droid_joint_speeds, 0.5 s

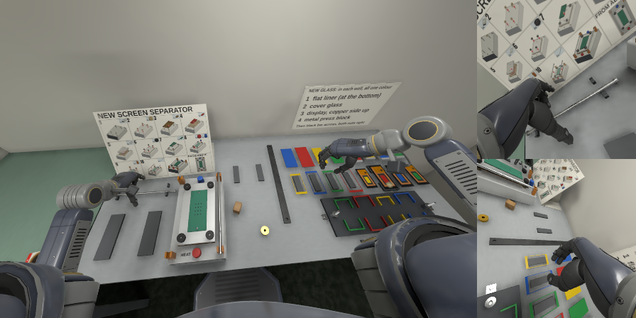R joints 95 79 -83 102 107 -73 -46, 392 -357 172, 0 0 -100, 64 77 0, 28, tips 15 25 124, 24 68 125, 6 68 125, -10 41 66, -22 39 59. L joints 97 40 -88 105 41 -63 1, 449 363 37, 5 0 -100, -100 1 -5, 71, tips 15 12 123, 15 -105 124, 6 -43 75, -10 -40 66, -21 -39 60. Torso joints 568. Base. Head -6 52. Camera 107 -8 623, 62 -6 -78, -10 -99 0

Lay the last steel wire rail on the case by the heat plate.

[0.00, 0.00, 0.00, 0.00, 0.00, 0.00, 0.00, 0.71, 0.000, 0.000, 0.000, 0.000, 0.000, 0.000, 0.000, 0.000, 0.000, 0.000, 0.000, 0.000, 0.000, 0.000, 0.000, -0.07, 0.03, 0.02, -0.07, 0.04, -0.04, -0.01, 0.54, 0.000, -0.028, 0.001, 0.001, 0.048, -0.028, 0.000, 0.000, 0.000, 0.000, 0.000, 0.000, 0.000, 0.000, 0.000, 0.000, 0.000, 0.000, 0.000, 0.00, 0.00]
